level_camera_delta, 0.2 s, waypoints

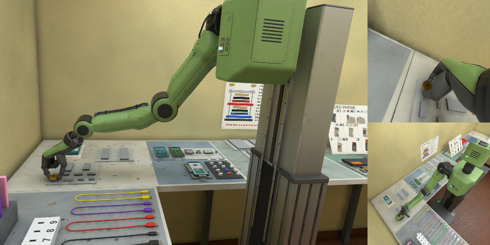R -438 453 931, -3 100 0, -100 -3 6, 11, tips 15 28 124, 15 65 125, 7 44 67, -10 40 59. Base. Camera 478, 2 23 97, 100 -7 0

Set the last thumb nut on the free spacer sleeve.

R500493499500500500489t501506498i501495499m500500498r500501499 B500500500
